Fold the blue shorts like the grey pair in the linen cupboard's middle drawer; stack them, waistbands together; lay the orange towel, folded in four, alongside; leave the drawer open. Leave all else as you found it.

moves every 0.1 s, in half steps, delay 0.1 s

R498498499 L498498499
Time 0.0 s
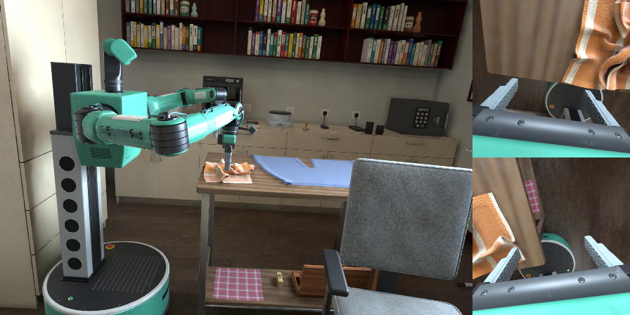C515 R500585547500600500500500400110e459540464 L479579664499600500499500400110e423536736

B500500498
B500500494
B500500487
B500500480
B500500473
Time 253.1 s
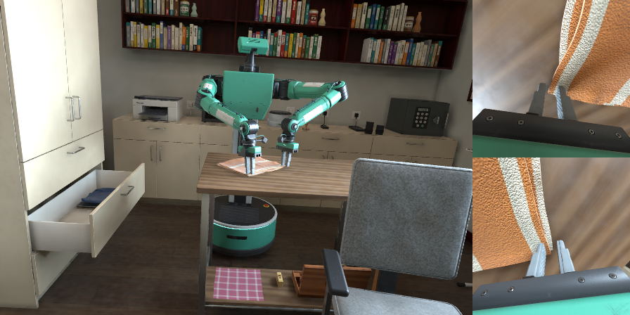C515 R528611605512599488569484430020e461532680 L576611651500600500430500571020e644510694

R516486484494500494500 L516488487498500499503
R512476489495500497503 L511476491500500500506e499486502
R505462496497500498500e508480496 L503462495
R499456502 L498454499
R496466502 L498466503
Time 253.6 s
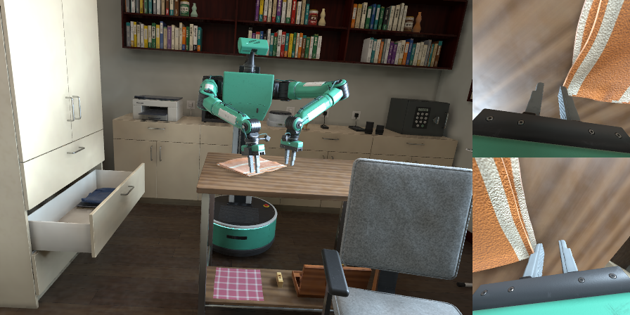C515 R532607601516597484569478431026e463531679 L580607647500600500430500571026e646507696

R499490504
hold
R499498502
hold
hold
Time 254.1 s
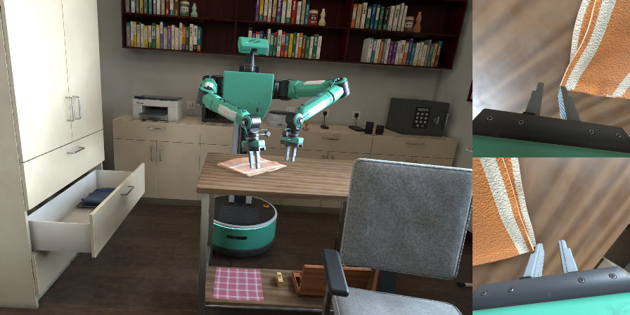C515 R532602601516597484568477431026e463528679 L580603647500600500430500571026e647505697

R497496505
R495496504
hold
hold
hold
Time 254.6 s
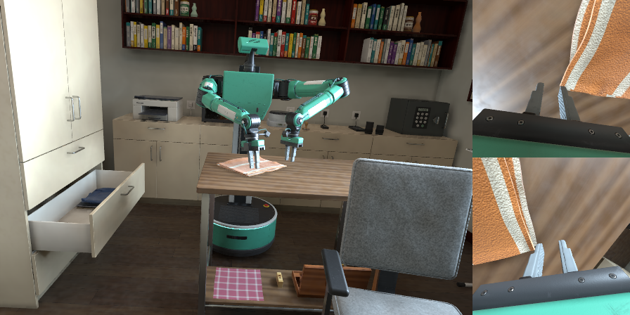C515 R532602601516597484568477431026e462528679 L580603647500600500430500571026e647505697

R494494516500508500503 L495494497500508500503
R491490528503518499506 L492488490500518500506
R486484539504526501500 L487484484498526499500
R486484549506532499504 L483484482498532499505
R484484552506534499500 L482484480501534498500
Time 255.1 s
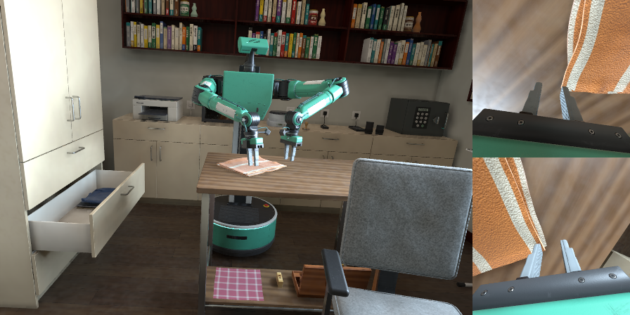C515 R530600607513598484557479421036e456526679 L578601644500600500441500581037e645505696

R484486552507534500504e467480502 L481484482501536498504
R484486552506536502500e472478503 L478486483498536499500
R484488552506536502504e477482502 L480488484498534499504
R484490552506536499500e474486502 L477490487500534500500
R484494552506534499505e476488503 L476490489500536500504
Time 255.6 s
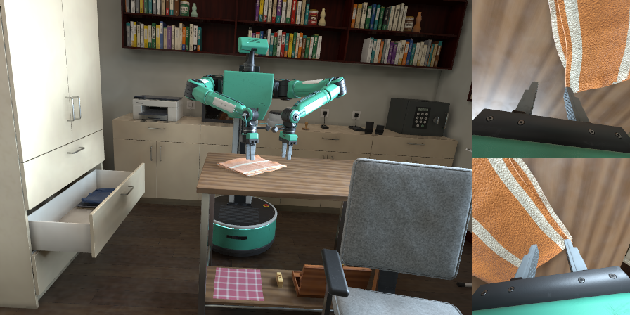C515 R526597621508599485528484405044e446520679 L573598639501600500471500596045e640504692

R484494552507534500500e478492504 L475492490500536500500e485502490
R486492553507534500504e481490504 L473494489497534501504e477504484
R483500554507536500500e482496502 L475500495500534500500
R485498550506536499503 L473496497500534500503
R484500552506534499500 L471500497500534500500
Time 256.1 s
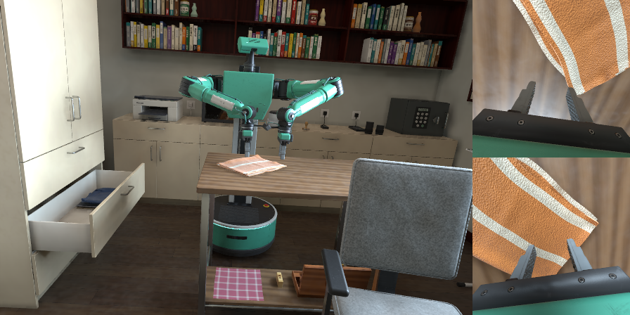C515 R522596635504599489495489401056e439516680 L566597636500600500504500600056e635505689

R484500552507534500504 L469500496498536499504
R484502552507534500500 L468502498498536499500
R484504552504536501504 L468502498500536500504
R484506552504536501500e485498504 L465504498500534500500e468504483
R484506552507534500503e482498505 L464506500500534500504
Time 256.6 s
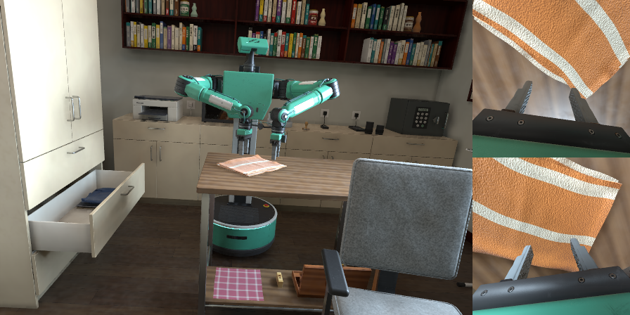C515 R518598649501600493463494407064e433515682 L558598635500600500537500593064e629507685

R486508553507534500500e482504505 L462508499498536499500
R486510553506536499503e485508504 L462510499498534499503
R488510547506532499500 L464508500500532500500
R488510543506528499500 L467506502500528500500
R491508535504522501500 L474506502500522500500
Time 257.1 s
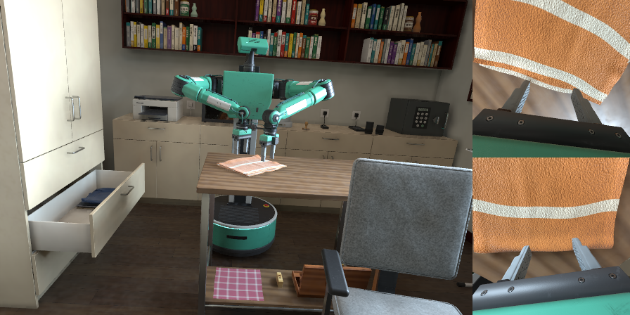C515 R515600662501600498436499423070e428515683 L548600634500600500564500577071e621508681

R493504524502516501500 L482506502500516500500
R497502512502508501500
R498500506502502501503 L496500502
R499498502500500500500
hold
